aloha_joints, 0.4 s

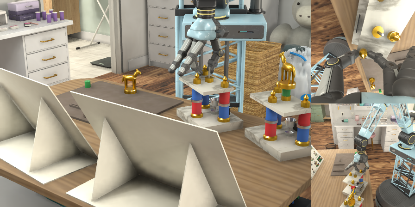R joints 10 25 10 117 -7 39 54, 629 -16 170, 0 0 -100, 65 -76 0, 23, tips 0 -24 176, 30 125 157, 0 23 179, -30 119 162. Torso joints 505. Camera 2351 1 659, -94 -10 -34, -10 99 -2
[0.174, 0.437, 0.175, 2.038, -0.118, 0.672, 0.943, 0.15, 0.000, -0.024, 0.176, 0.030, 0.125, 0.157, 0.000, 0.023, 0.179, -0.030, 0.119, 0.162, 0.505]

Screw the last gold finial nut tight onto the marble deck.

[0.078, 0.432, 0.059, 2.038, -0.039, 0.670, 1.311, 0.03, 0.000, -0.011, 0.171, 0.030, 0.114, 0.166, 0.000, 0.004, 0.171, -0.030, 0.111, 0.168, 0.505]
